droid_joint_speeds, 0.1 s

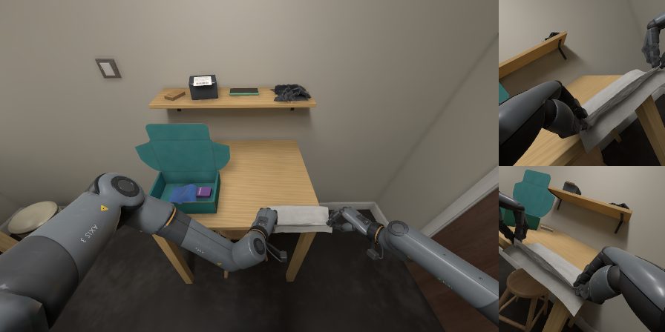R joints -7 64 -19 103 118 -17 -48, 516 -311 812, 29 42 -86, 85 29 43, 0, tips 15 42 123, 24 49 124, 6 50 125, -13 48 121. L joints 72 27 -120 95 -16 -62 141, 516 -91 812, 37 -27 -89, -88 21 -43, 0, tips 13 -43 123, 24 -49 125, 6 -52 127, -13 -47 121. Torso joints 688. Base. Head 0 42. Camera 134 0 1449, 74 0 -67, 0 -100 0

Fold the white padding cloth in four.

[-0.03, -0.05, 0.03, -0.02, 0.00, -0.03, -0.06, 1.00, 0.000, 0.000, 0.000, 0.000, 0.000, 0.000, 0.000, 0.000, 0.000, 0.000, 0.000, 0.000, -0.04, -0.03, -0.01, -0.04, -0.02, -0.01, 0.01, 1.00, 0.000, 0.000, 0.000, 0.000, 0.000, 0.000, 0.000, 0.000, 0.000, 0.000, 0.000, 0.000, 0.000, 0.000, 0.000, 0.00, 0.00, 0.00]
